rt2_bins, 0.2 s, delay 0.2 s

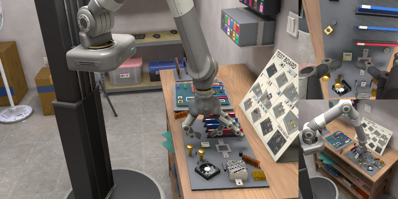R 534 -131 49, 5 2 -100, 94 34 5, 31, tips 0 -29 158, 30 125 157, 0 26 160, -30 125 157. Base. Camera 713 -1104 717, -33 83 -46, 94 34 -7

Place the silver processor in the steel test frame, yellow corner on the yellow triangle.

0 128 128 119 128 128 128 203 128 128 128 128 128 128 128 128 128 128 128 128 128 128 128
